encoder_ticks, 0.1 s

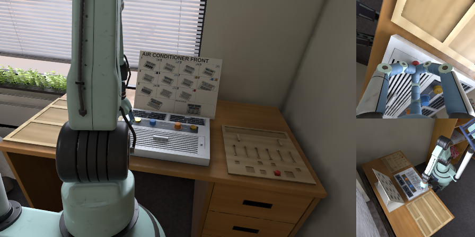R joints -17 13 132 -7 25 22, 311 100 59, 0 0 -100, 100 0 0, 0, tips 0 -8 133, 6 3 134, -7 4 134. Torso joints 193. Base. Camera -325 -175 562, 84 7 -54, 13 -99 7
1860,2195,3550,1969,2332,2303,0,0,-8,133,6,3,134,-7,4,134,193,0,0,2048

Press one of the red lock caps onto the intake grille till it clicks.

1860,2201,3550,1968,2326,2304,0,0,-5,131,1,1,130,-2,2,131,193,0,0,2048
